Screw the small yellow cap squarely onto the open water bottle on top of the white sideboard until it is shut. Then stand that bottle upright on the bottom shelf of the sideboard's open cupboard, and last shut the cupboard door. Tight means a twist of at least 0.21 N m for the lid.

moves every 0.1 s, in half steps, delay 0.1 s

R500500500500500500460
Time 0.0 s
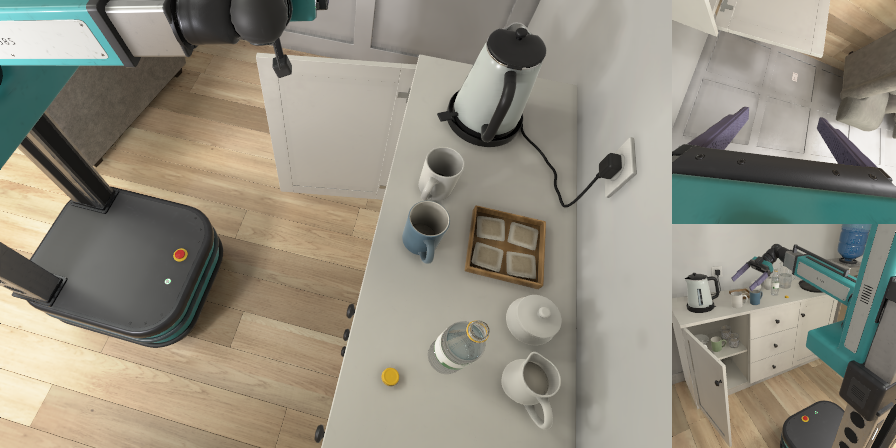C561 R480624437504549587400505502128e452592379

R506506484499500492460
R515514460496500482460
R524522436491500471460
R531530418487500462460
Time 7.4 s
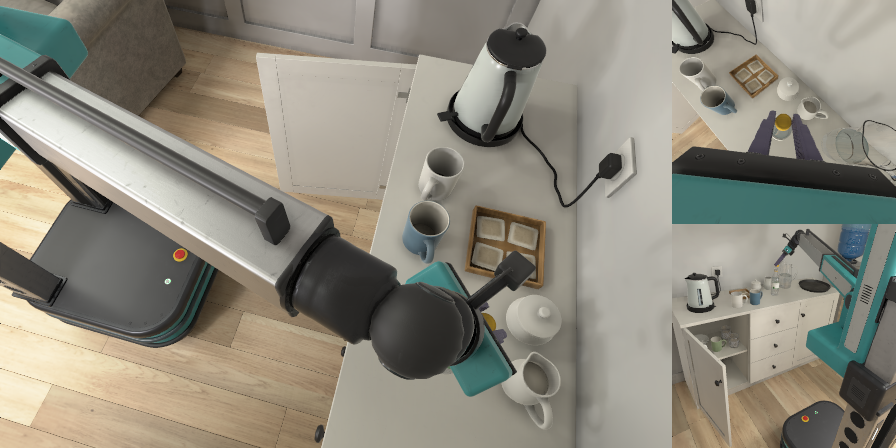C561 R553639288552582523540500409030e496585286

R499500498499500498500
R499504498502500495500
R499506498506500489500
R501508497508500483500
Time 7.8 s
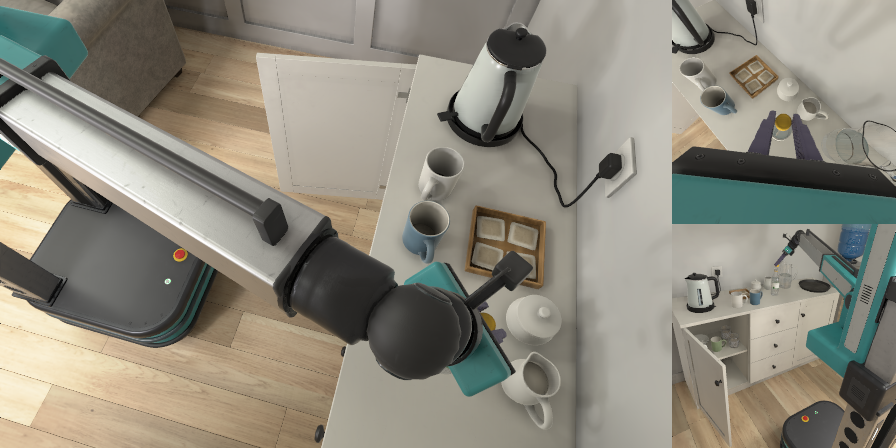C561 R553640288554581524541500409030e495586286

R499510498509500481500
R499512498510500478500
R499510498509500481500
R499508498506502484500
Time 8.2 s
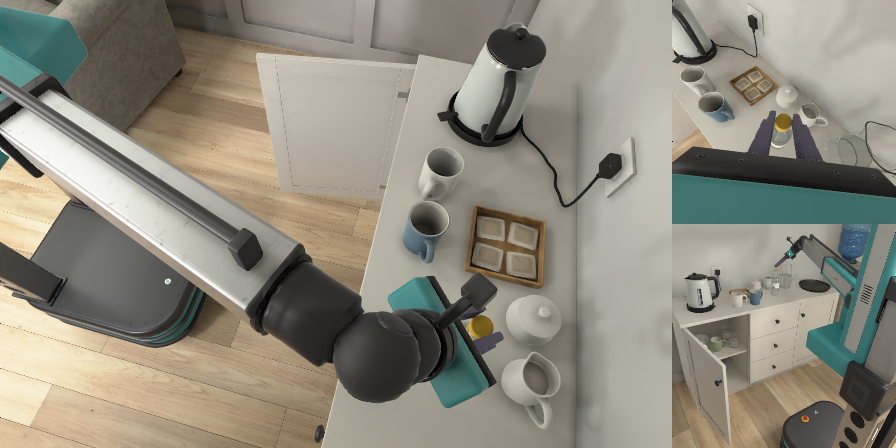C561 R553642288564571528541500409030e488594283

R499506498506502489500
R501506497504500494500
R502506499
R503504503
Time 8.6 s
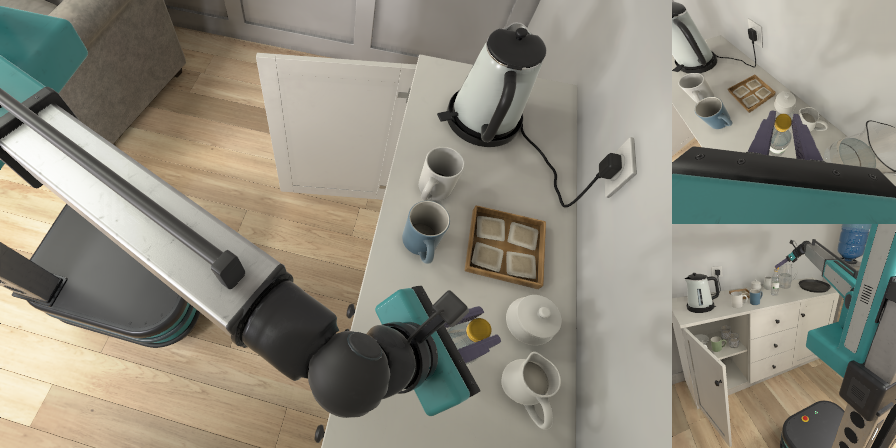C561 R553643287570564531540500408030e484599281

R503502503
R503502503
R505502502
R505500502
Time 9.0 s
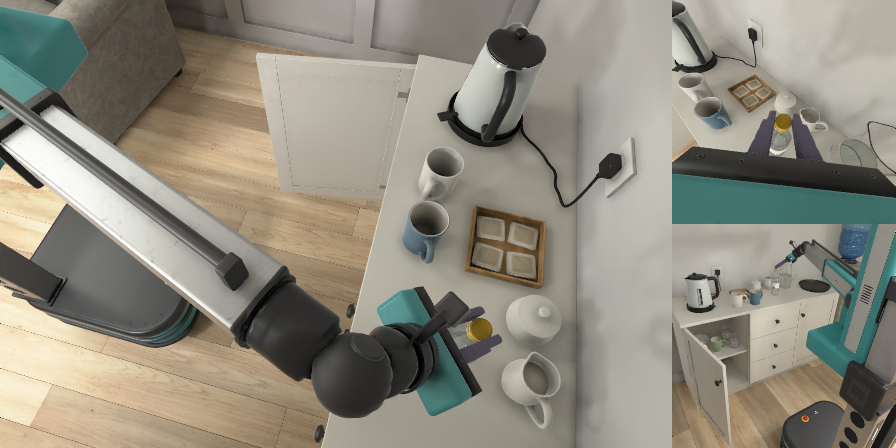C561 R554644288570564531540500408030e485600281

R503500503
R503500501499500503500
R503502501496500506500
R503502501496500511500
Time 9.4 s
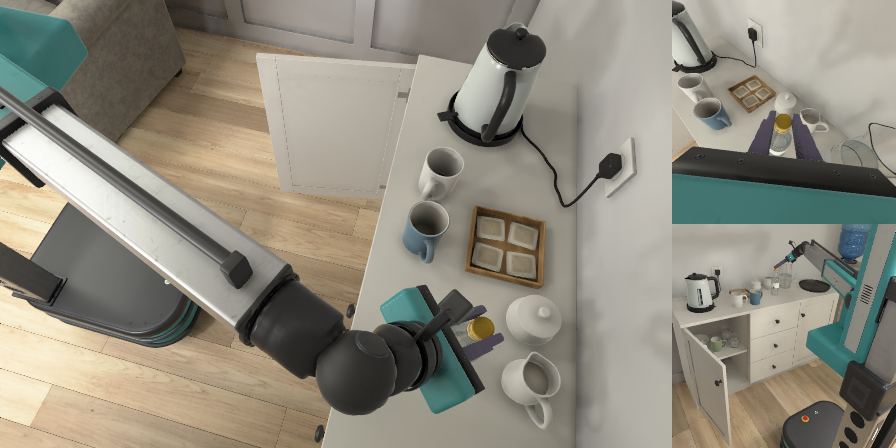C561 R554644288570565531540500408030e486600282

R503504501494500511500
R502504499494500511500
R500504500495500513500
R501506502493500514500
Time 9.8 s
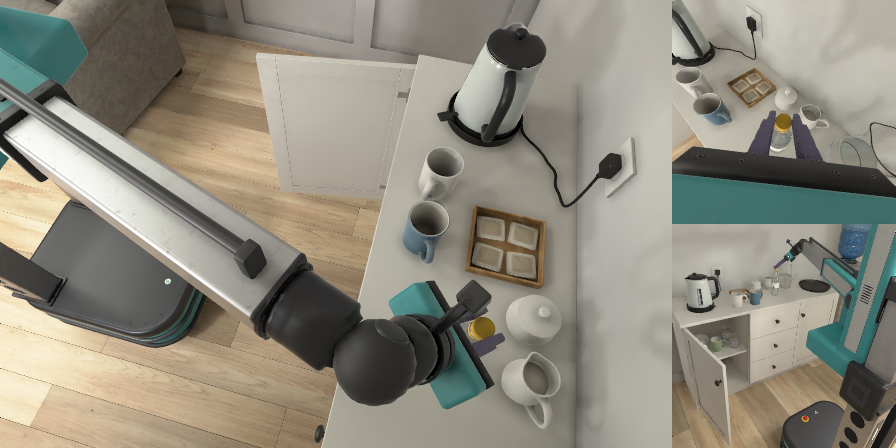C561 R555645288564571528540500408030e490596283

R501506502493500514500
R500506500494500511500
R499504498496500511500
R499504498495500509500
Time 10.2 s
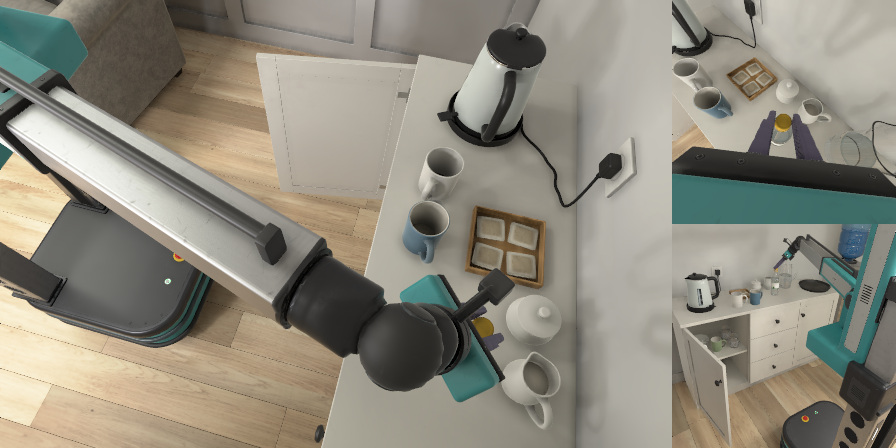C561 R555646288557579525540500409031e495593285

R500504500497500508500
hold
hold
hold
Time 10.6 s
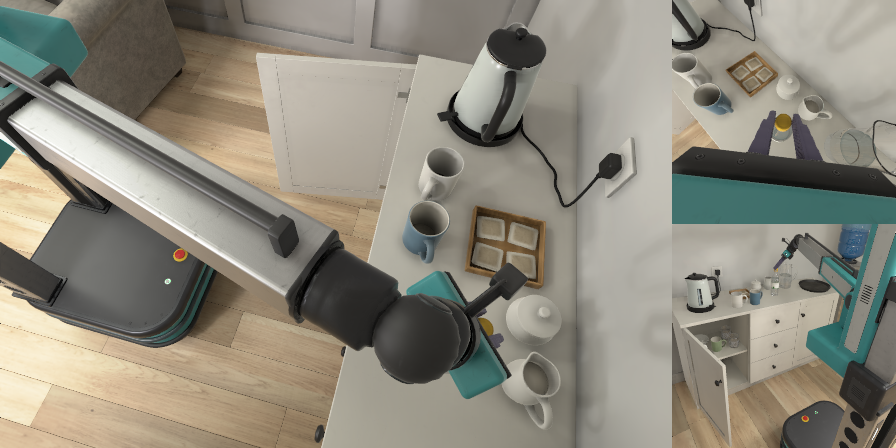C561 R555646288553582523540500409031e497591286

R499508498500512500500
R501512497500526500500
R501512497499542503500
R500512496499554503500
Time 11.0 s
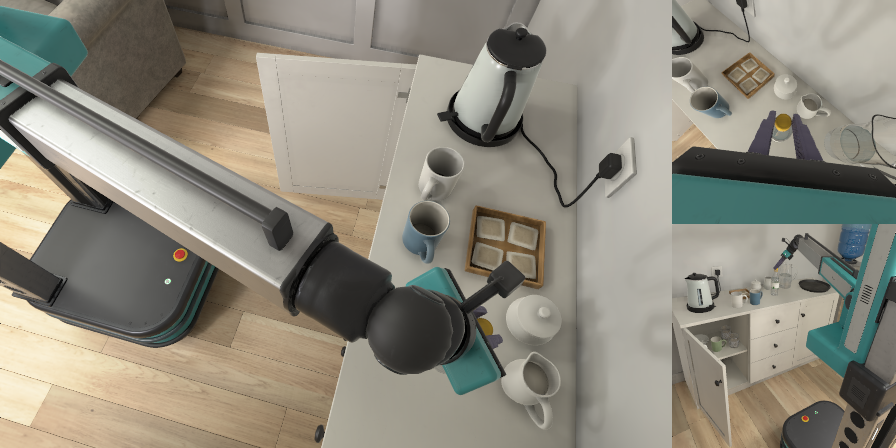C561 R555646288555581519532500405030e496592289

R499512494501558502500
R499512494501560502500
R499512494501560502500
R500512496499560503500
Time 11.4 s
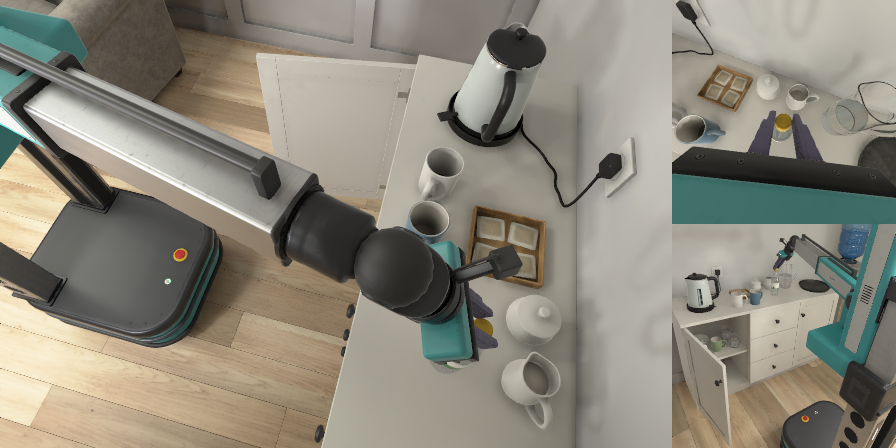C561 R555646287558581496492500400030e493592303

R500512496501560502500
R499514494501560502500
R498512495501560502500
R498512495501560502500
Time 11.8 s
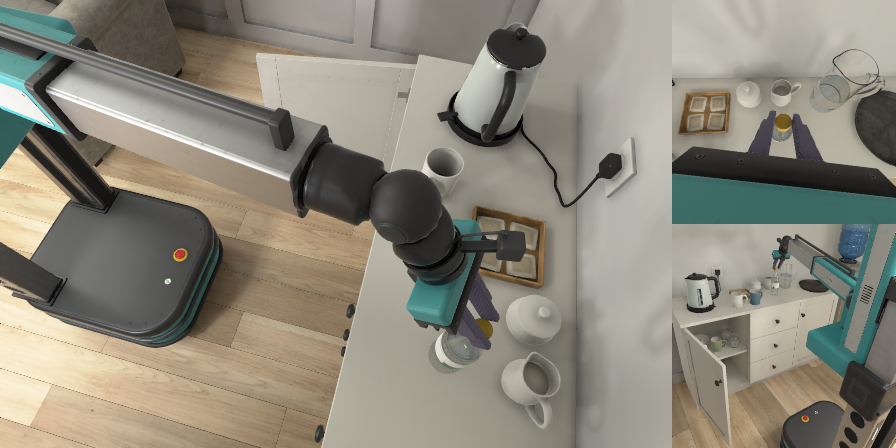C561 R555646287551582472451500413030e497592317

R498514495501560502500
R498512495501560502500
R498510495501560502500
R497508497501558502500
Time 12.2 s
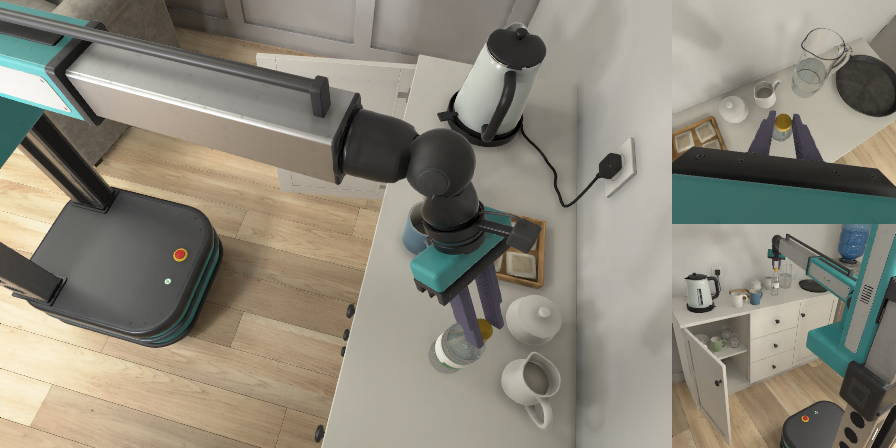C561 R554646286534582453419500441030e507592327

R497504497500548500500
R497502497500536500500
R498500496500520500500
hold
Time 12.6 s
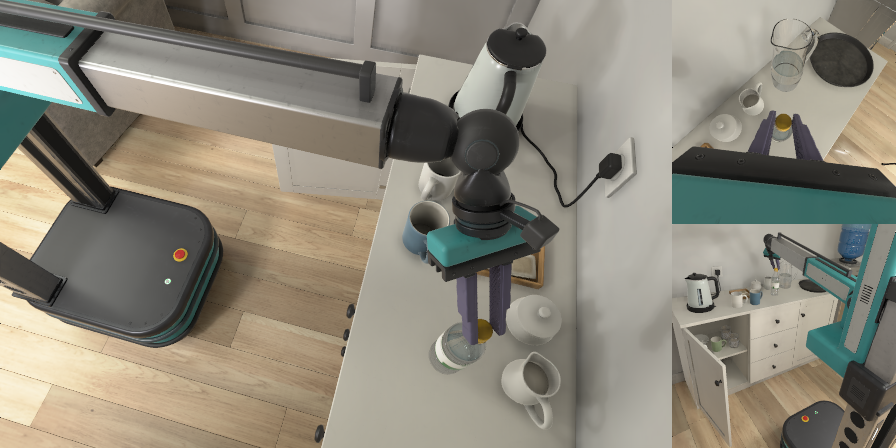C561 R553647286516582445404500472030e518591332

hold
R498500501501500502515
hold
R500500500
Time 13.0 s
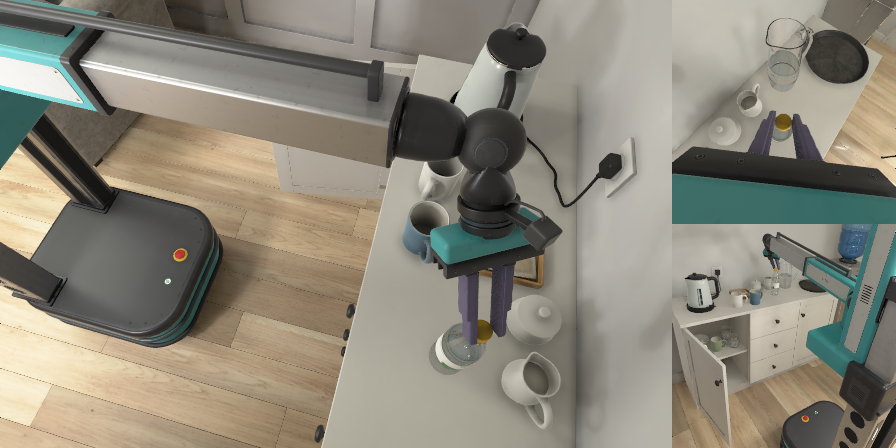C561 R553647286515582444403500475030e520591332

R500500500500500500500
hold
hold
R500500500500498500500
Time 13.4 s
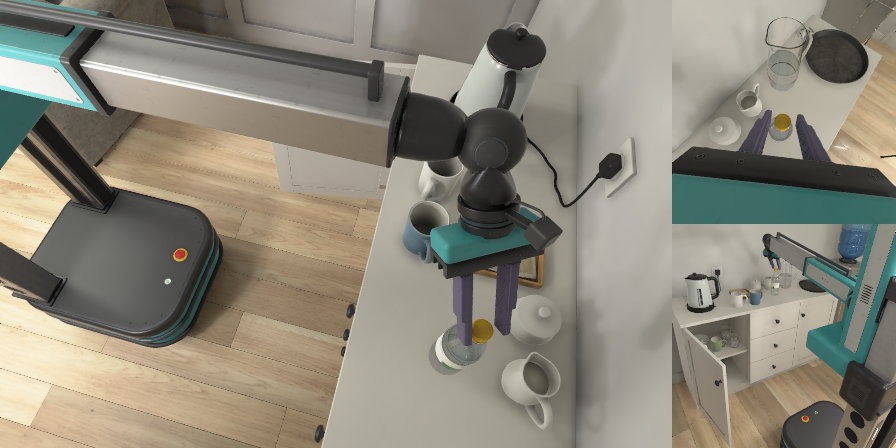C561 R553647286514582444403500475045e520591332

R501502502500484500500
R501502502500466500500
R501500502500448500500
R503498503500434500500
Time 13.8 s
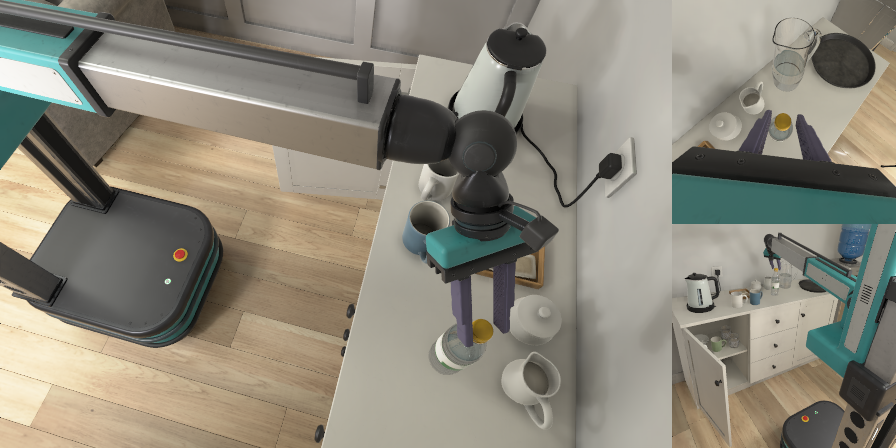C561 R553647286521582447407500463045e515592331

R503500503500430500500
R503500503500430500500
R503500503500432500500
R502500504500434500500
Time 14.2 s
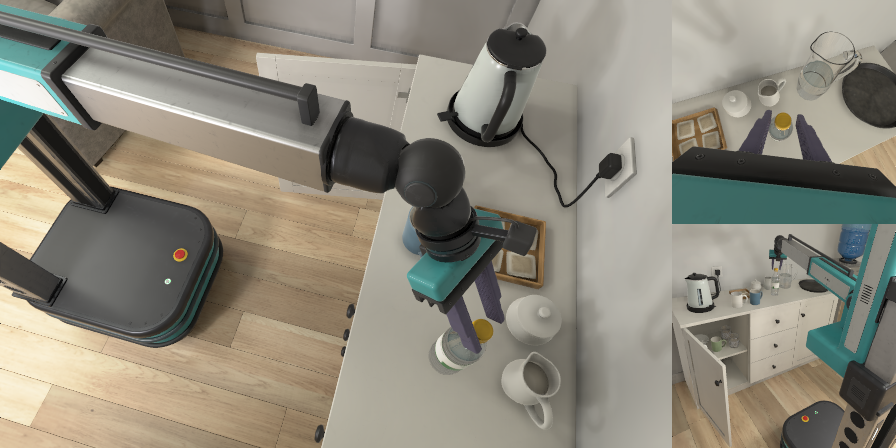C561 R554647286544582463435500424045e501592322

R502500504500434500500
R502500504500432500500
R502500504500430500500
R500500504500428500500
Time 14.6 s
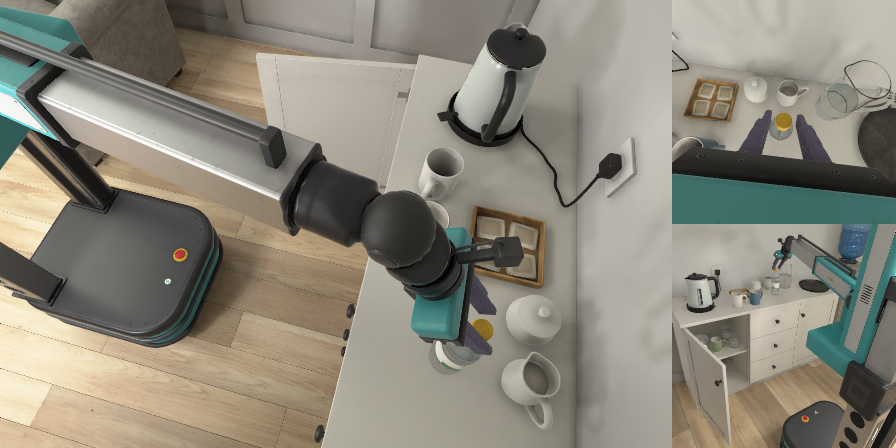C561 R554647287556582488479500402045e493591308

R500500504500428500500
R500500504500438500500
R500500504500452500500
R499500503500472500500
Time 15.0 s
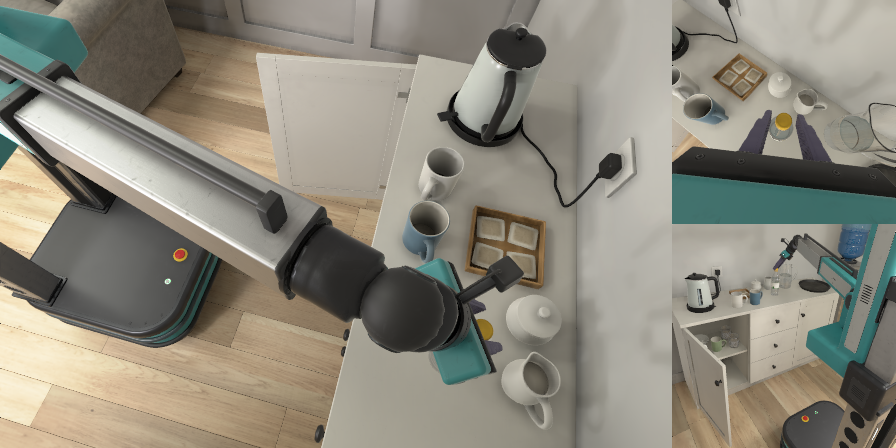C561 R555647288555582516528500404045e495591290

R500500500500488500500
hold
hold
R500500500500502500460
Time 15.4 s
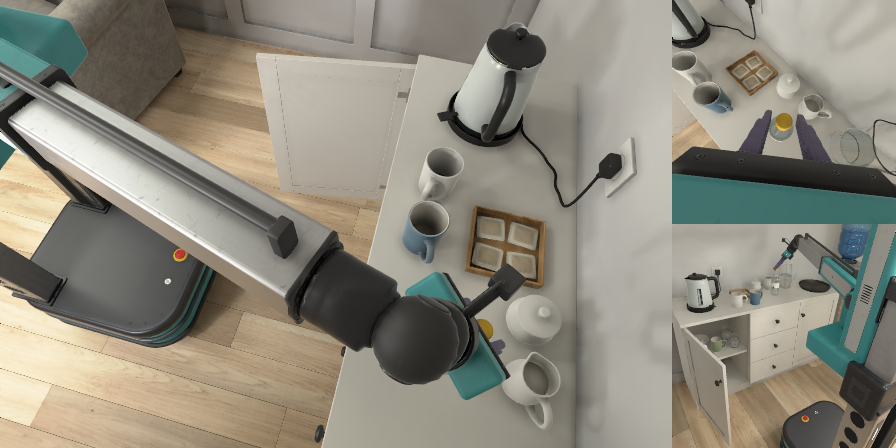C561 R554647288552582523541500409045e497591286

R500500500500502500460
R500500500500500500460
hold
hold
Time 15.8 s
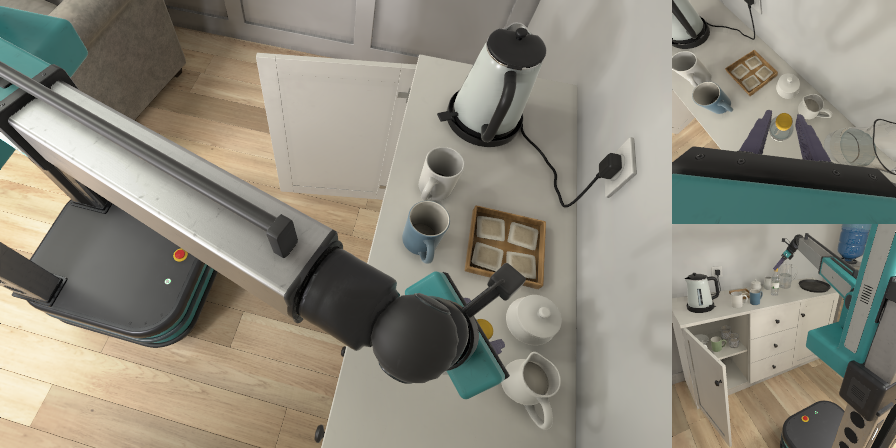C561 R554647288553582523540500409034e497591286

R500500500500500500490
R500500500500502500490
R500504500500510500490
R500508500500522500500
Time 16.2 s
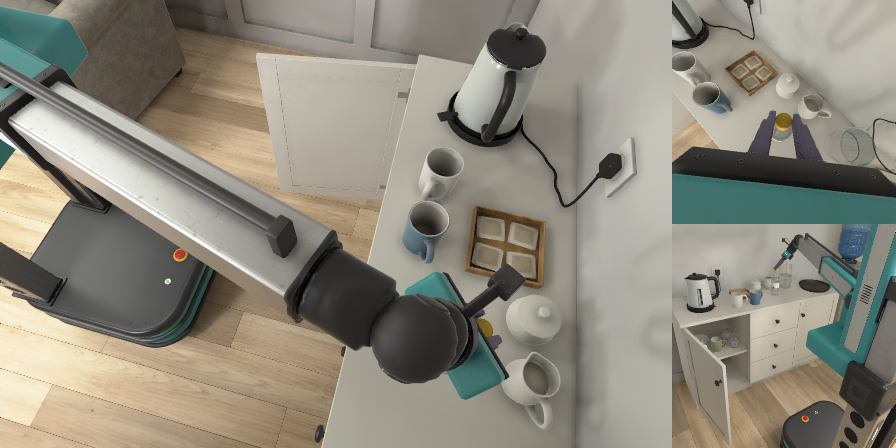C561 R554647288553582522539500408030e497591286

R500510500500536500500
R501512497501550502500
R501512497501558502500
R501512497501560502500
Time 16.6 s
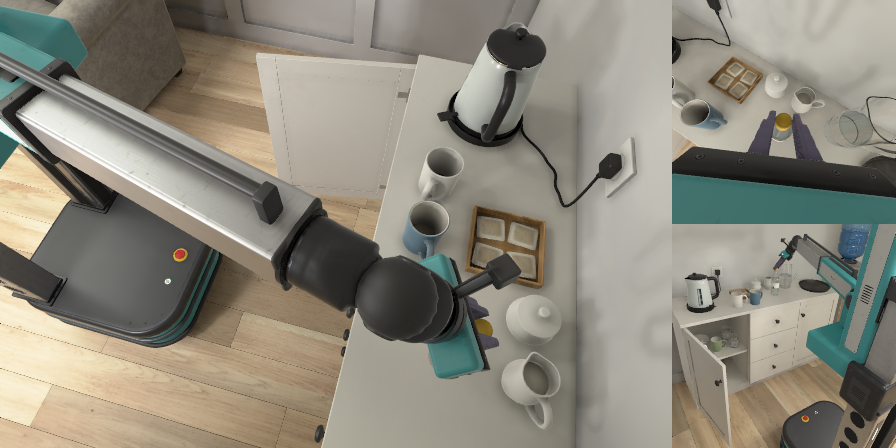C561 R554647288558582506511500401030e494592294

R501512497501560502500
R501512497501560502500
R498512496501560502500
R498512496501560502500
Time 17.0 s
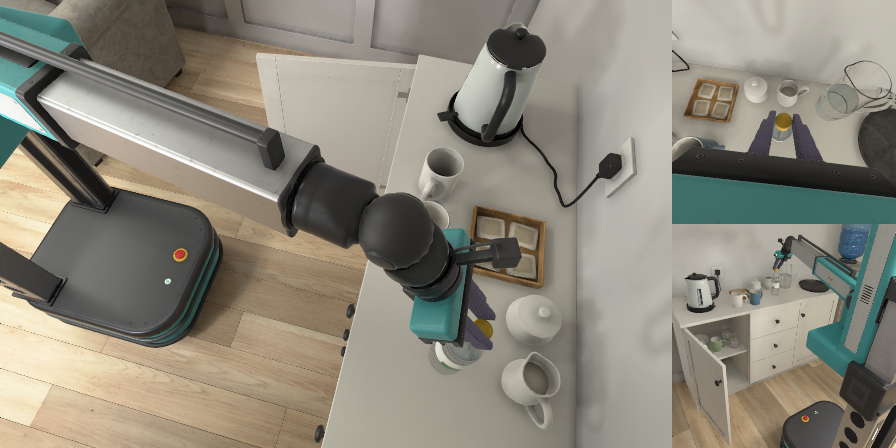C561 R554647287555581481468500405030e494592310

R498512496501560502500
R498512496501560502500
R498512496501560502500
R497512497501560502500
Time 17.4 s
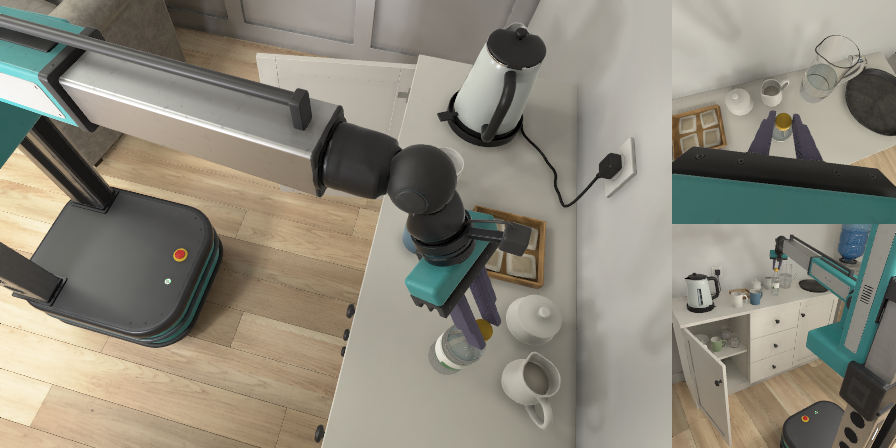C561 R554647286542581460431500427030e500592323

R497510497501560502500
R497508497503560501500
R497504497501550502500
R497500499501538502500
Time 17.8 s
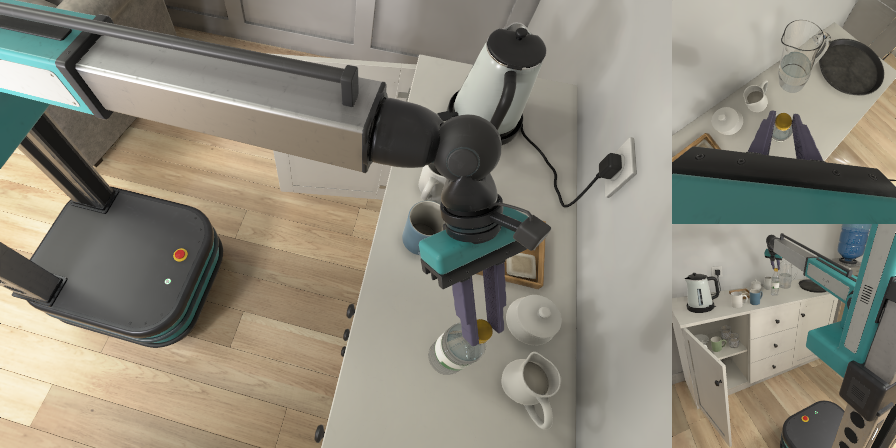C561 R554647286522582447407500462030e513592331

R497500499501522502500
R499500498502510499500
hold
R499500498500500500500
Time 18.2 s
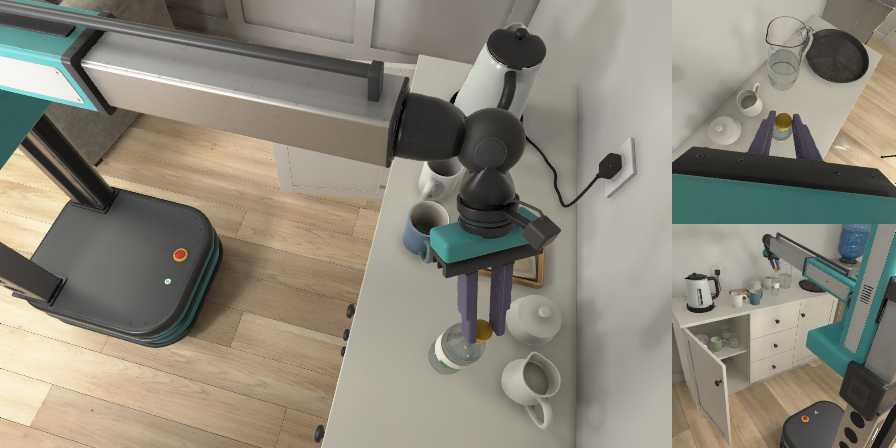C561 R553647286515582444403500475030e519592333

R500500500500500500515
hold
hold
hold
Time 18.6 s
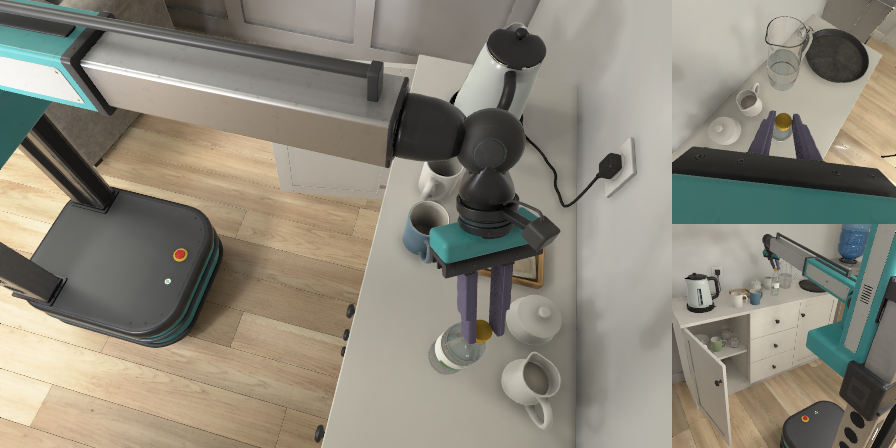C561 R553647286515582444403500475030e519592333

hold
hold
R500500500500498500500
R502500499500486500500
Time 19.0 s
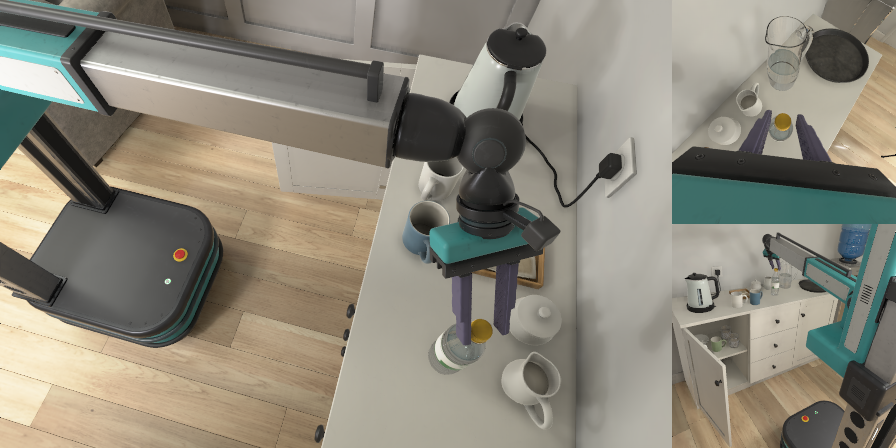C561 R553647286515582444403500475045e519592333

R503500501500470500500
R503500501500452500500
R503500503500436500500
R503498503500430500500
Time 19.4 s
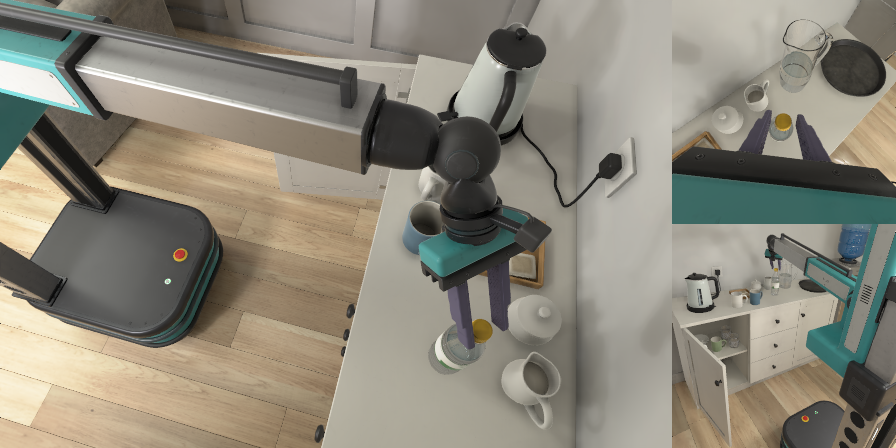C561 R554647286528582450413500451045e512592330

R501498502500430500500
R502500504500432500500
R503500503500432500500
R503500503500434500500
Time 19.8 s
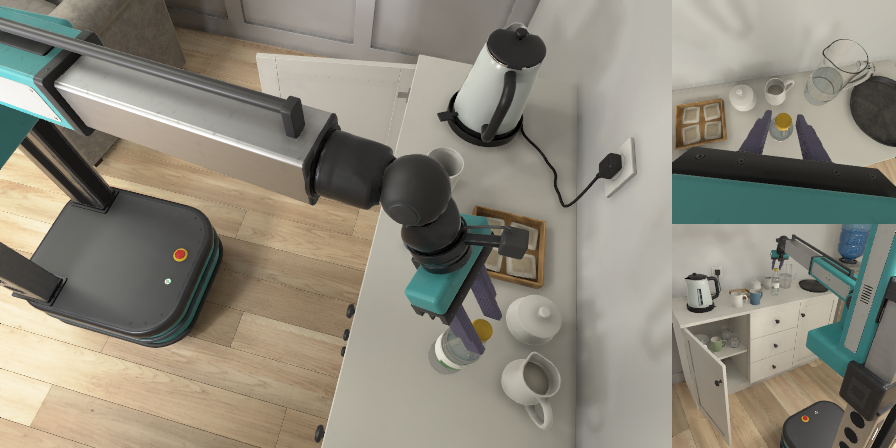C561 R554647287549582470448500414045e498592320

R502500504500434500500
R500500504500432500500
R500500504500428500500
R500500504500426500500
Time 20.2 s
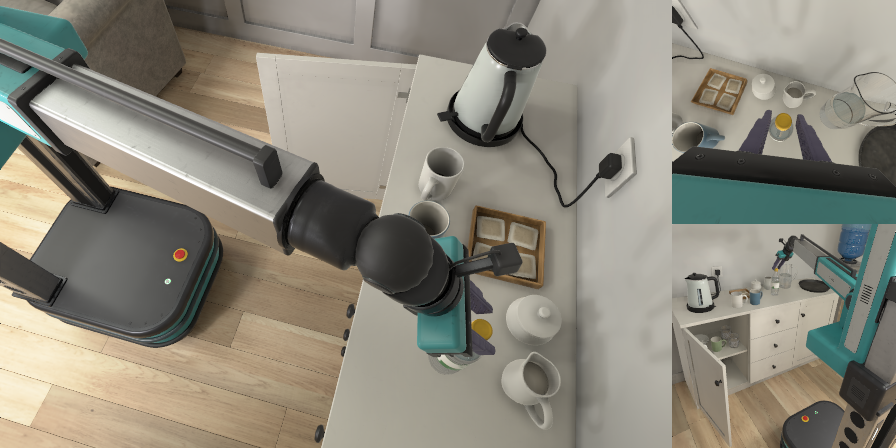C561 R554647287557582497495500400045e493592304

R500500504500434500500
R499500503500448500500
R499500503500468500500
R501500502500486500500
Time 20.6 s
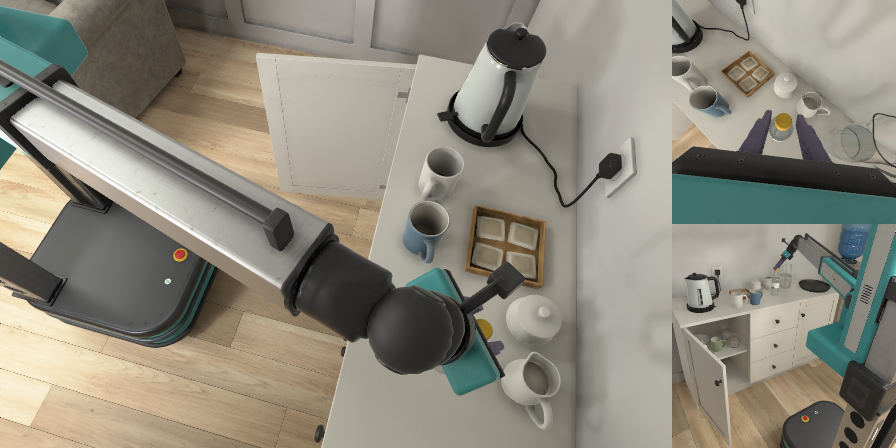C561 R554647288553582522538500407045e496592288

hold
R500500500
R500500500500502500460
R500500500500500500460
R500500500500500500460
hold
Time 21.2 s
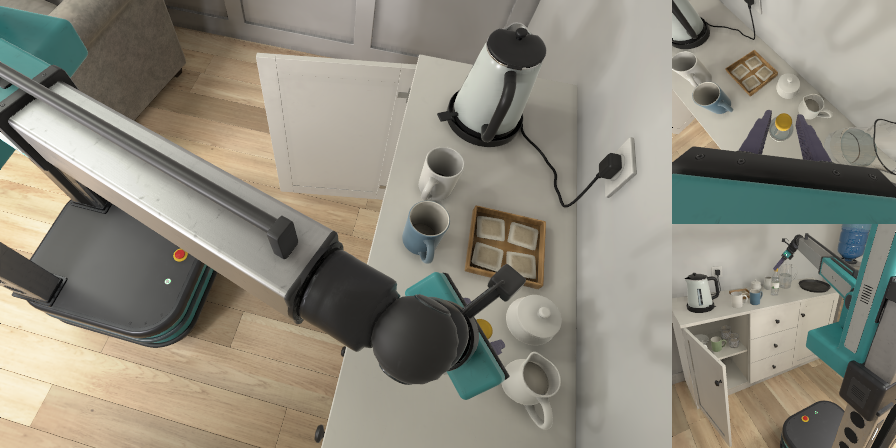C561 R554647288553582523541500409045e497592286

hold
R500500500500500500469
hold
R500504500500506500500
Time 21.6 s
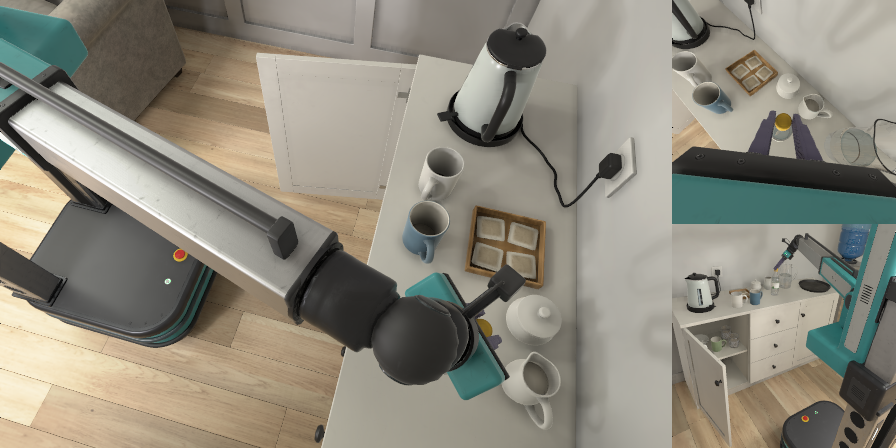C561 R554647288553582523540500409030e497592286

R500508500500516500500
R500514500500528500500
R501520497500540500500
R501524497499546503500
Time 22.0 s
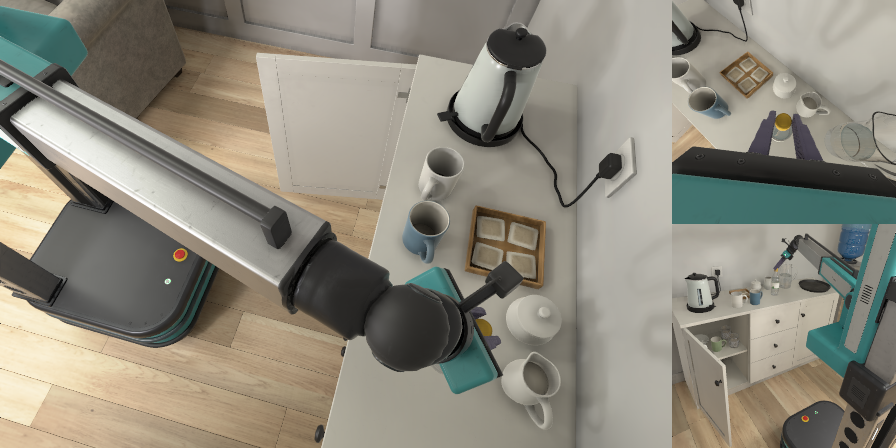C561 R554647288555581517530500405030e495592289

R501528497500548504500
R501530497500548504500
R501532497500548504500
R499534498502548504500
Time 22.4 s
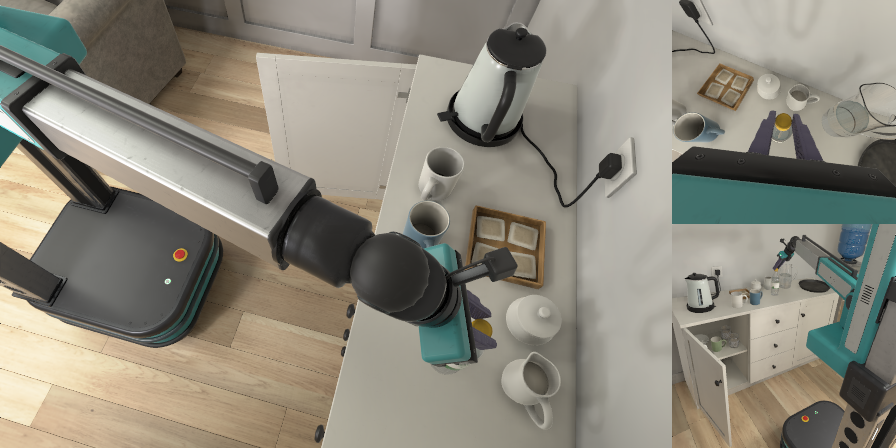C561 R555647287559581497496500400030e492593302

R499534498502550505500
R498536496502552505500
R498538496503552507500
R498540496505552506500
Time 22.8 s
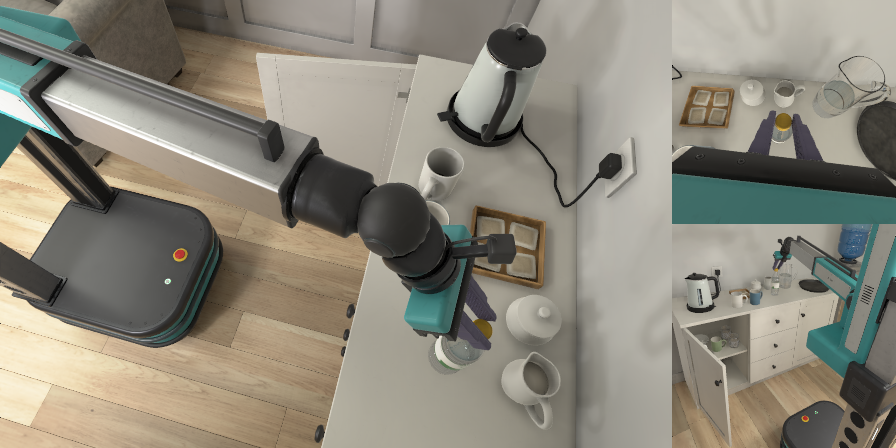C561 R554647287555580476460500408030e494594314

R498540496505554506500
R498538496504554505500
R498536496504554505500
R497536497505552506500
